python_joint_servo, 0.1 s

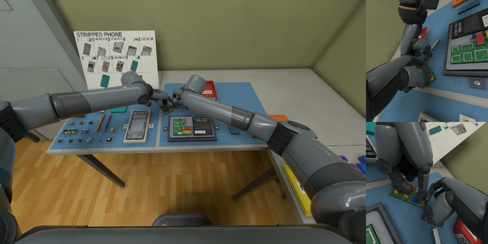R joints 54 29 -62 83 38 -55 39, 667 15 807, 3 2 -100, 88 46 4, 0, tips 17 34 108, 25 57 110, 6 44 67, -13 41 59. L joints 65 58 -77 100 76 -40 8, 615 98 822, -2 2 -100, -64 77 3, 0, tips 35 -77 95, 30 -111 121, 6 -40 65, -13 -38 59. Torso joints 591. Base. Head 0 52. Camera 124 -1 1339, 62 0 -78, -1 -100 0
right.servo_j([0.947, 0.511, -1.076, 1.449, 0.661, -0.953, 0.681])
right.gripper.move(0.000)
right.move_thumb(0.017, 0.034, 0.108)
right.move_index(0.025, 0.057, 0.110)
right.move_middle(0.006, 0.044, 0.067)
right.move_ring(-0.013, 0.041, 0.059)
left.servo_j([1.138, 1.015, -1.346, 1.749, 1.328, -0.698, 0.143])
left.gripper.move(0.000)
left.move_thumb(0.035, -0.077, 0.095)
left.move_index(0.030, -0.111, 0.121)
left.move_middle(0.006, -0.040, 0.065)
left.move_ring(-0.013, -0.038, 0.059)
torso.move(0.591)
base.move(0.000, 0.000, 0.000)
head.move(-0.005, 0.900)

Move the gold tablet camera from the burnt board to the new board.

right.servo_j([0.951, 0.512, -1.073, 1.449, 0.666, -0.956, 0.679])
right.move_thumb(0.020, 0.053, 0.098)
right.move_index(0.024, 0.040, 0.098)
right.move_middle(0.006, 0.044, 0.064)
right.move_ring(-0.013, 0.041, 0.057)
left.servo_j([1.143, 1.001, -1.359, 1.733, 1.332, -0.723, 0.139])
left.move_thumb(0.036, -0.077, 0.095)
left.move_index(0.029, -0.100, 0.124)
left.move_ring(-0.013, -0.038, 0.060)
head.move(-0.006, 0.897)
